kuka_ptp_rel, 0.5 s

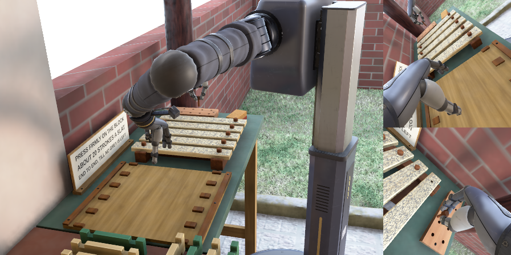R joints 50 57 -71 112 43 -52 37, 512 -203 106, 0 0 -100, 92 40 0, 9, tips 15 35 124, 25 57 125, 7 60 125, -10 40 60, -21 40 54. L joints 71 94 -103 124 109 -39 -64, 319 312 120, 0 0 -100, -28 96 0, 90, tips 15 6 124, 24 -99 126, 7 -99 125, -10 -40 66, -21 -39 60. Torso joints 773. Base. Camera -424 1211 691, 52 -76 -39, -83 -55 -5

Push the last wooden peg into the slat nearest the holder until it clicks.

R: PTP_REL {A1 9.38, A2 -17.63, A3 -3.97, A4 -19.63, A5 16.25, A6 2.48, A7 -25.73}
R: GRIP(0.0)
R: SET_thumb({thumb_x -0.6, thumb_y 0.5, thumb_z 1.0})
R: SET_ring({ring_x 0.1, ring_y 1.0, ring_z -1.4})
R: SET_little({little_x -0.5, little_y 1.2, little_z -1.7})
L: PTP_REL {A1 -0.02, A2 0.10, A3 -0.01, A4 0.17, A5 -0.15, A6 0.06, A7 0.11}
L: GRIP(89.9)
